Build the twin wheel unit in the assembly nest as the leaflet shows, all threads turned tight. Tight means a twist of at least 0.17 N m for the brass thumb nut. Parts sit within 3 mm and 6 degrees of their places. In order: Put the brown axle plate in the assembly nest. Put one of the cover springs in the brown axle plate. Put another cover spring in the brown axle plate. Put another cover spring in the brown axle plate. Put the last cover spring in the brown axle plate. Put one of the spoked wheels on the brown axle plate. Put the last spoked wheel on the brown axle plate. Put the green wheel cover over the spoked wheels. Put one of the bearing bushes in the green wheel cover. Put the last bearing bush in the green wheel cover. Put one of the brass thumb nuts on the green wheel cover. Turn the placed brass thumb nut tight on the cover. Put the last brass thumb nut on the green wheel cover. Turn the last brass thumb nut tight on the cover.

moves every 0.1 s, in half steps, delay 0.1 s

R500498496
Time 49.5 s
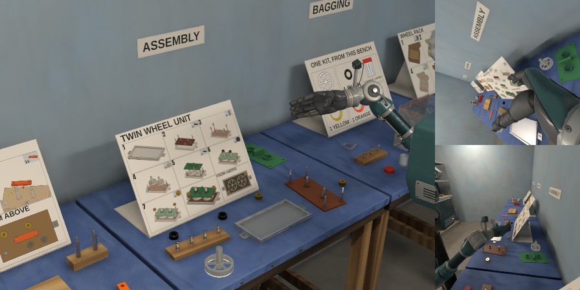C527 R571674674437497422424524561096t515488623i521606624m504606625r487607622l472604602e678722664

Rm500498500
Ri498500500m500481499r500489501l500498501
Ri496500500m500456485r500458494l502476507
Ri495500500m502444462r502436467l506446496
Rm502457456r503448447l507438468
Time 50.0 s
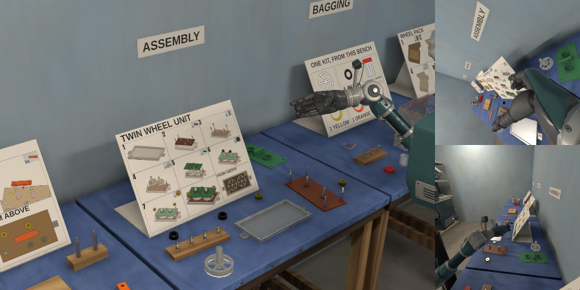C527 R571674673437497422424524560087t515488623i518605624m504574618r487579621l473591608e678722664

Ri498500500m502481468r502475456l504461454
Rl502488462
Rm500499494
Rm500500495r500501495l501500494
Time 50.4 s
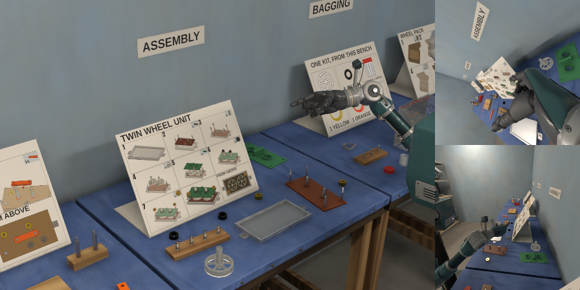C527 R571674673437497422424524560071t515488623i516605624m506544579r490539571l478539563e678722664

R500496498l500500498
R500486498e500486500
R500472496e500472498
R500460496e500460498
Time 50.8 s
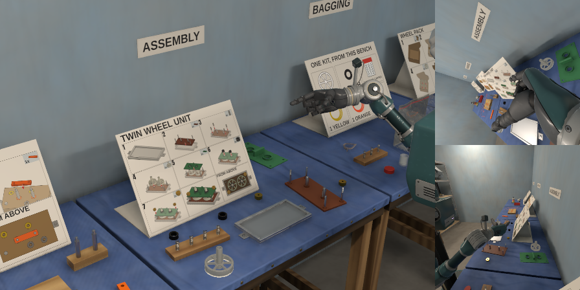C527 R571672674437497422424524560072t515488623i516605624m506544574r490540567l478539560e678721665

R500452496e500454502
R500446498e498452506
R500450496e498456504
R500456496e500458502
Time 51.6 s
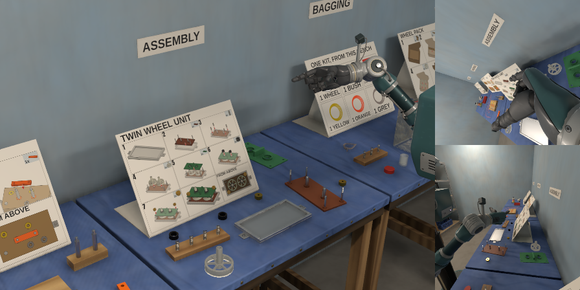C527 R571652673437497422424524560072t515488623i516605624m506544574r490540567l478539560e677702665

R500460498e500460498
R500458496e500458500
R500458496e500460500
R500460496e500460500
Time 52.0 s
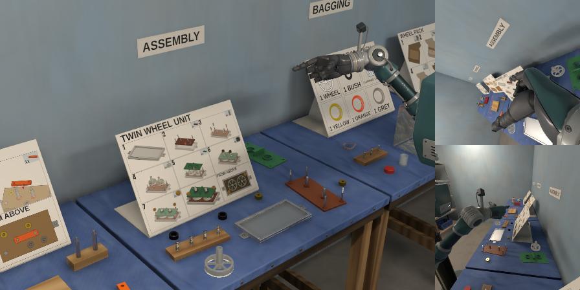C527 R571643674437497422424524560072t515488623i516605624m506544574r490540567l478539560e677693665

R500464498e502462498
R500472496e502466494
R500484496e502478494
hold
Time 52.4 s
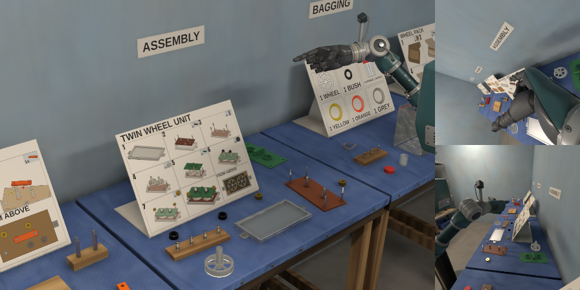C527 R571637674437497422424524560072t515488623i516605624m506544574r490540567l478539560e678685665

hold
hold
hold
hold
B502504500
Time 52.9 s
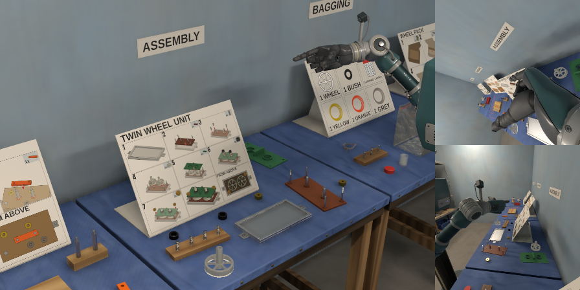C527 R571637674437497422424524560072t515488623i516605624m506544574r490540567l478539560e678684664

B506514500
B513528500
B519541500
B523549500
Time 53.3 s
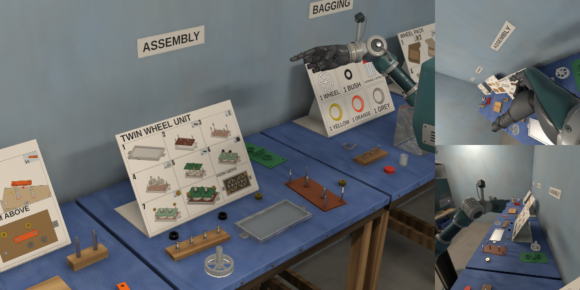C527 R567636672437497422424524560072t515488623i516605624m506544574r490540567l478539560e672684662

B525553500
B524553500
B522549500
B518540500
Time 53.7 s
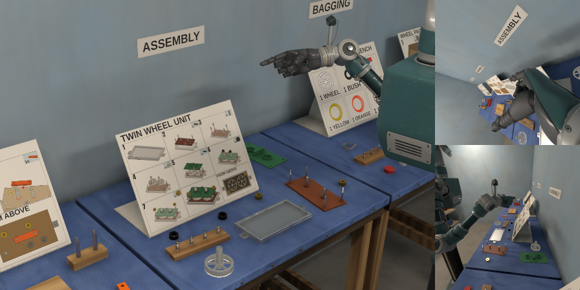C527 R542637661437497422424524560072t515488623i516605624m506544574r490540567l478539560e650684652

B514529500
B507515500
hold
hold
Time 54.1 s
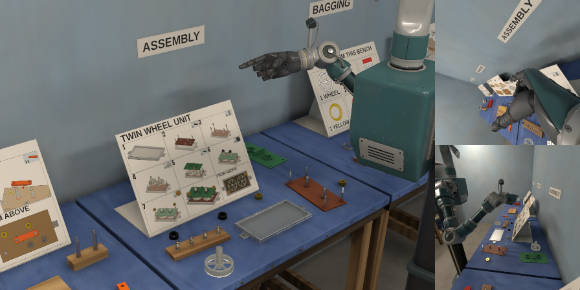C527 R529637654437497422424524560072t515488623i516605624m506544574r490540567l478539560e637684645

B500500500
R496498496498500500500
R489496489492500501500
R495490488482500505500e505506492
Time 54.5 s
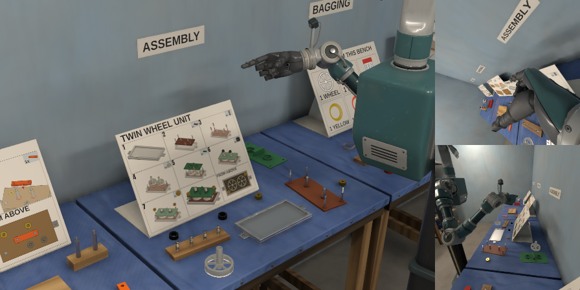C527 R530636655437496422424524560072t515488623i516605624m506544574r490540567l478539560e637684645

R503484488469502510500e511508487
R505480488459502511500e513512483
R503478486449500512500e512516479
R505476488439500515500e514518473
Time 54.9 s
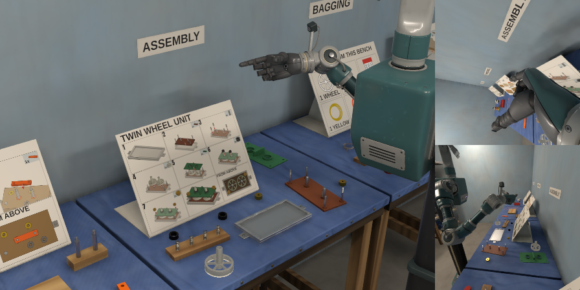C527 R530633653437477426423532555072t515488623i516605624m506544574r490540567l478539560e638686643

R510474497426500516500e519520467
R515476507416498517500e521520464
R521482516406496518500e523522460
R526492528396496520500e526522456
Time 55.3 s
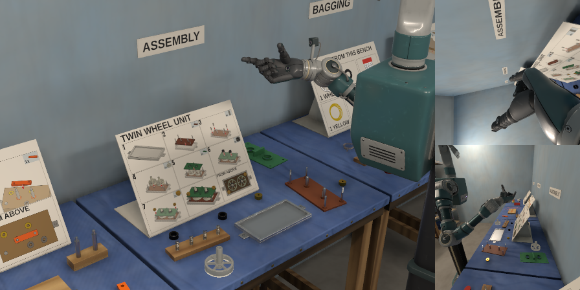C527 R532626654443435449418547532072t515488623i516605624m506544574r490540567l478539560e642690637

R531504539388496523500e526522452
R532520551384496525500e526520450
R533538559381496526500e522518452
R535558561381498530500
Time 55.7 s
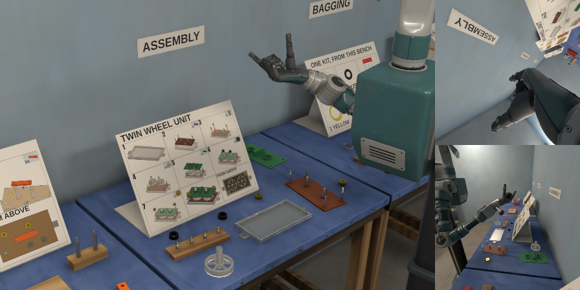C527 R539626666456411515410542489072t515488623i516605624m506544574r490540567l478539560e648694627

R535576561383504533500
R536592555387508531500
R534604545391512531500e513506467
R533614535395518532500e510506473
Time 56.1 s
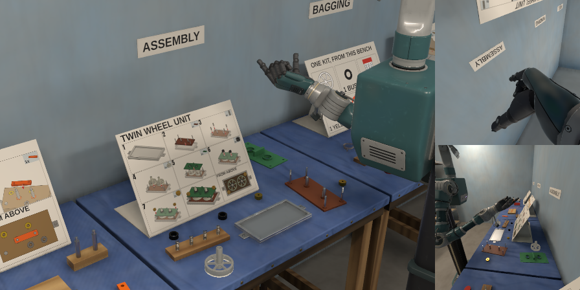C527 R548647684476456586405495471072t515488623i516605624m506544574r490540567l478539560e653697616

R534620521401524530500e506506476
R534624505408526527500e504506478
R537622489414530523500e504506480
R538620475418532521500e501504482
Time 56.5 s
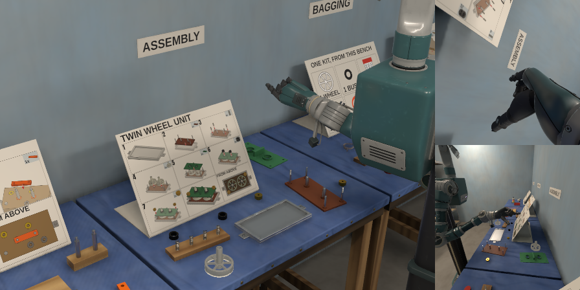C527 R555672689492515599406465498072t515488623i516605624m506544574r490540567l478539560e654698612

R537614463424536518500e501504484
R536606453431536514500e499502484
R537594445437536513500e499502486
R537582441443536509500e501504488
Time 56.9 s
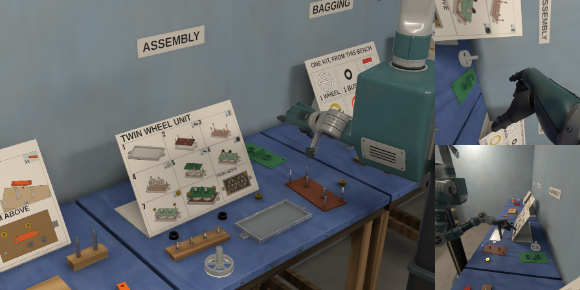C527 R563699681509566575417464542072t515488623i516605624m506544574r490540567l478539560e654699608

R533572438450534504500e499504490
R531560440456532502500e499502490
R529548444462528501500e499500490
R524538452470524500500e499502492
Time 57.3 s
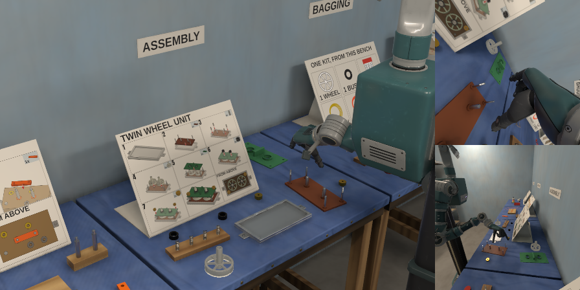C527 R571717667519590540433482572072t515488623i516605624m506544574r490540567l478539560e654700605

R519528459476520498500e498502496
R517520467482514497500e498500498
R510512477488510497500e500500498
R505506486
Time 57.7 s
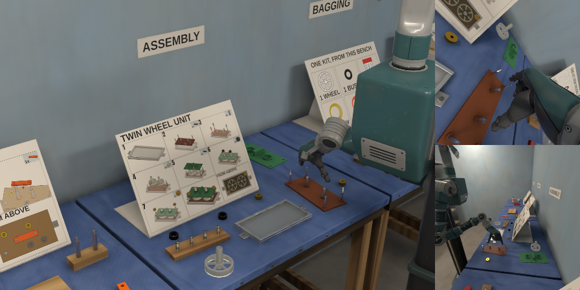C527 R576724658524595519444497583072t515488623i516605624m506544574r490540567l478539560e655700603

R500502494498502500500
hold
hold
hold
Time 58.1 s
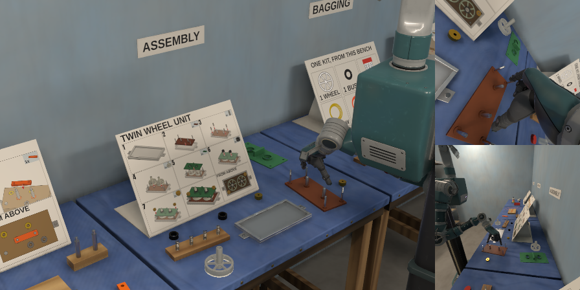C527 R577725656525595516447500585072t515488623i516605624m506544574r490540567l478539560e654700603

hold
hold
R498498496
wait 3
R502516498
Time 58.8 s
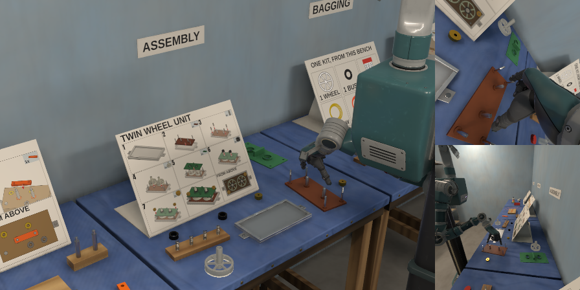C527 R577725656525595516446500584072t515488623i516605624m506544574r490540567l478539560e654700603

R504532498500502502500
R504532498
R502522498
R500516498
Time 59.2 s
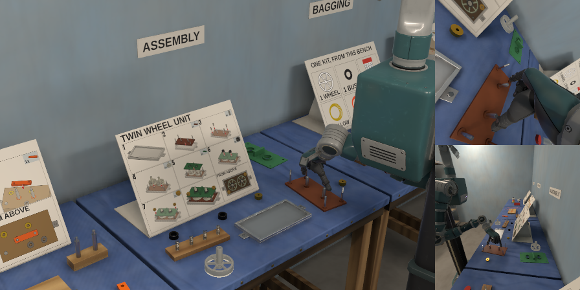C527 R577731656524596516447500585072t515488623i516605624m506544574r490540567l478539560e656700601

R500512498
R500506498
hold
hold
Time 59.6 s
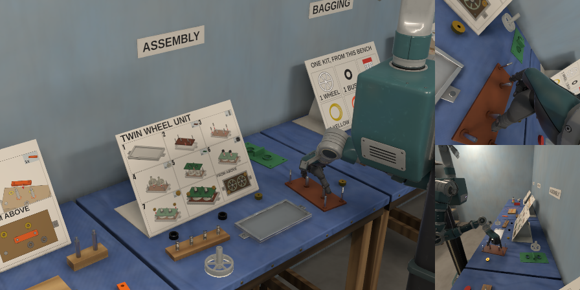C527 R577732656524596516447500585072t515488623i516605624m506544574r490540567l478539560e656700600

hold
Rt500503501i500498501
Rt500508501i499492501
Rt500511501i500489501
Rt500511501i500493501
Rt500502501i500497501
Rt500504502i500494502m500500499r500500498l501500499
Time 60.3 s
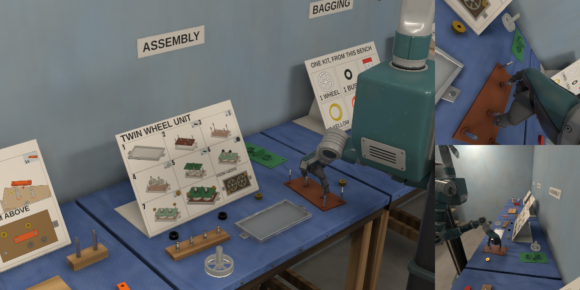C527 R577732656524596516447499585059t516496624i515598625m506544574r490540567l478539560e656700600

Rt500508502i500488502m500500497r500500497l501500497
R500500496t500511502i500487502
R500500496m500500497r500500497l501500497
Rm500500497r500500497l501500497
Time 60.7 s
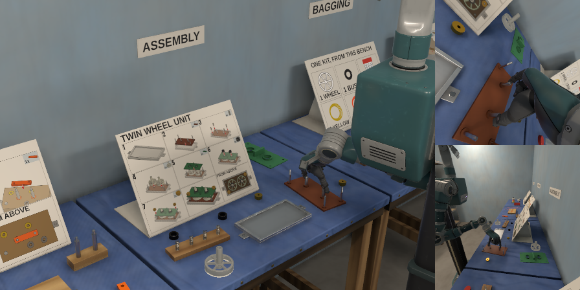C527 R577732656524596516447499585060t515495625i515597626m506544572r490540564l479539557e656700601

Rm500500497
Rm500500497r500500497l500500498
Rm500500497r500500497l500500498
hold
R500496498m501500497r500501497l500501498
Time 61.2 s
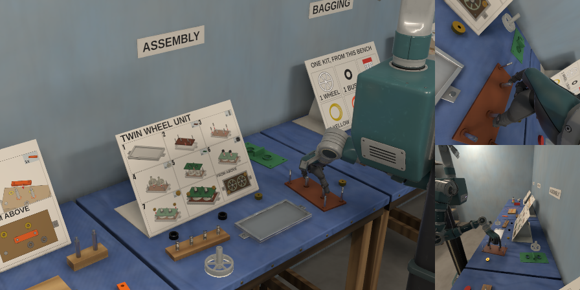C527 R577732656524596516447500585061t515495625i515598625m506544568r490540560l479539554e656700600

R500492498
R500486498m500500497
R500478498
R498470498m500501498r500501499l500501499
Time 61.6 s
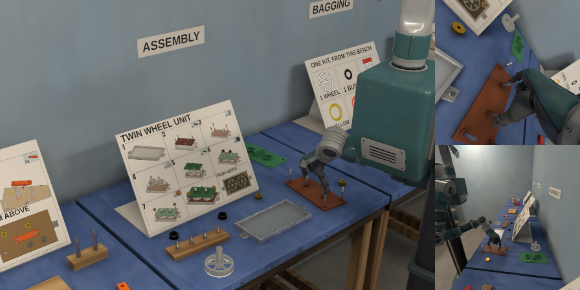C527 R577731656524596516447500585061t516494625i515598626m507544564r490541557l479540552e656700601

R496462496500498500500
R489456487500490500500
R480454476500480500500t499512502r499501499
R471464462500464500500
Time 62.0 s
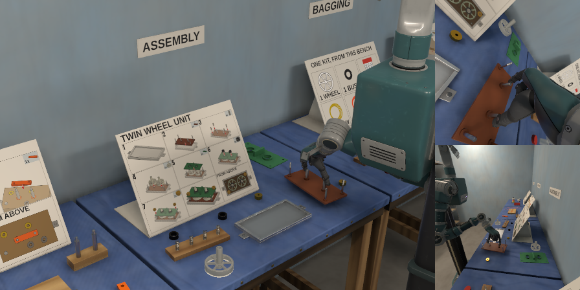C527 R576724655524596516445500583062t516494625i515598626m507545563r490542557l478541551e655700602

R464476451500448500500e525484534
R460486447500440500500
R458492446500440500500
R456496444500440500500
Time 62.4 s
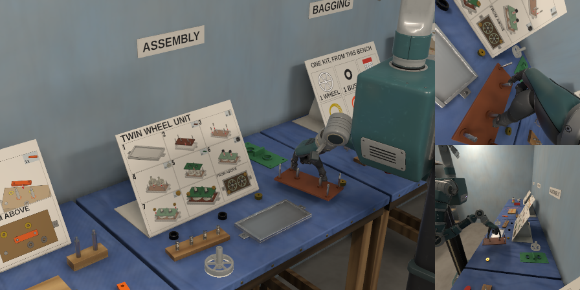C527 R569718646517596524420500559062t515494625i515597626m507545563r490542556l478541551e658698609

R454500444500440502500
R454502444498438502500
R456502444498438500500
R456504446498440500500
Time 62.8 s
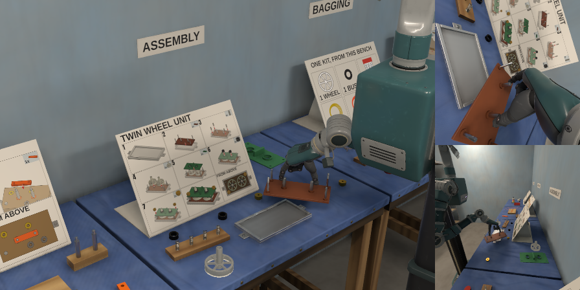C527 R559718635505595530402499518062t515494625i515597626m507545563r490542556l478541551e659694617

R458506448498440502500
R458510450500438502500
R460514451500438502500
R464520455498440500500
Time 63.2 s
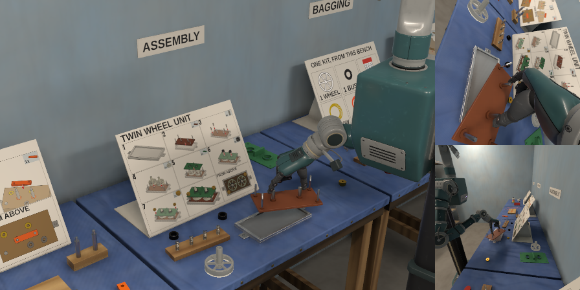C527 R549720624491595529404500473062t515494625i515597626m507545562r490542556l478541551e655691628

R469526461498444500500
R478530476498462500500
R489528487498480502500
R497518492
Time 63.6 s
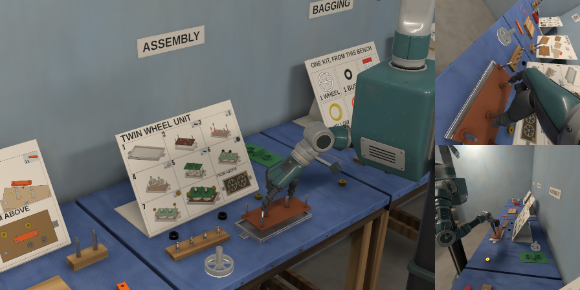C527 R542725616482595524421500439062t515494625i515597626m507545562r490542556l478541551e648689637

R500506496500498500500
hold
hold
R496496498
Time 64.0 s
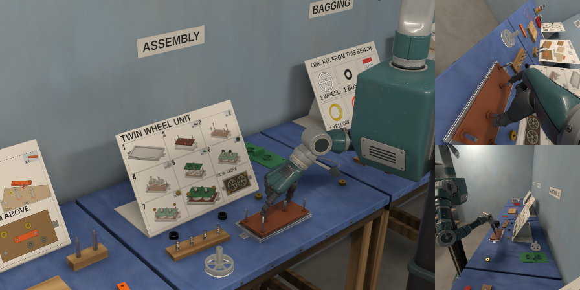C527 R542728615480595523423500436062t515494625i515597626m507545562r490542556l478541551e648689637

R494494500502502502500
R494496500
hold
R500498498
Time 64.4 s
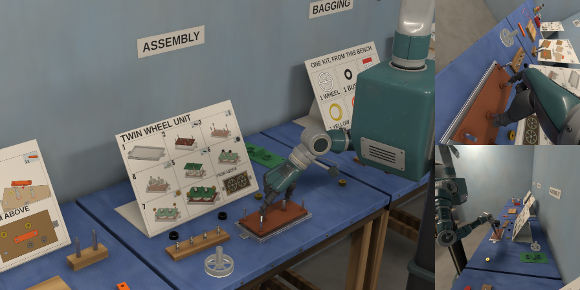C527 R541727616480595523423499437062t515494625i515597626m507545562r489542556l478541551e647689636

hold
hold
R500498498498500498500
R500500498494500496500
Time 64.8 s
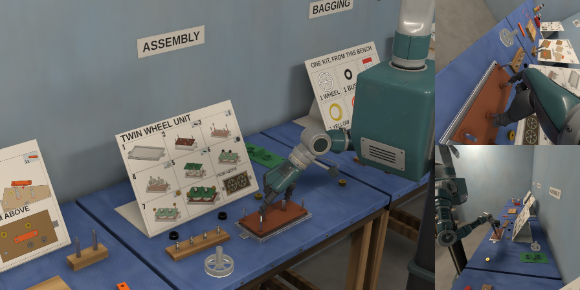C527 R541727616480595524423499437062t515494625i515597626m507545562r490542556l478541551e647689636

R500504498
R500506500498500498500
R500504500
R498500500
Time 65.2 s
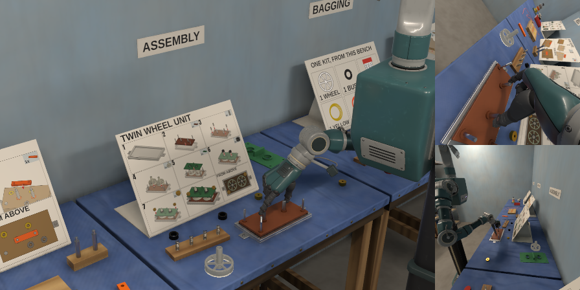C527 R541728616482596521423499437062t515494625i515597626m507545562r490542556l478541551e646689637

R498502498504500502500
R500506496506500504500
R502508494504500504500
R502508494504500502500
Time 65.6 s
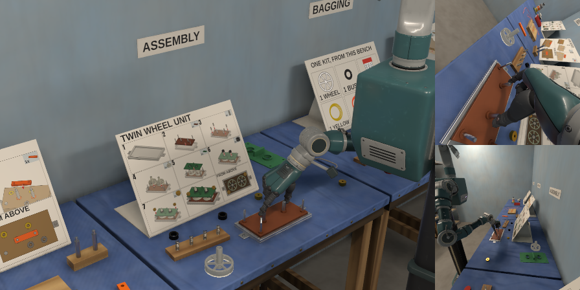C527 R541729616481596523423499437062t515494625i515597626m507545562r490542556l478541551e647689637

R502504496
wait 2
Rt500506501i500494501
Rt501500500i501500500
Rt500499500i500501500
Rt500498500i500501500
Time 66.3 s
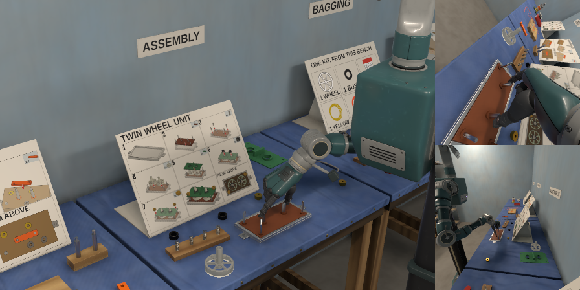C527 R541730616480595524423499437063t515493624i515599625m507545562r489542556l478541551e648689636

Rt500498500i500501500
Rt500498499i500502500
Rt500497499i500506498m500499504r500500503l500500502
Rm500499506r500499504l500499503
Ri500503499m500500507r501497504l501498506
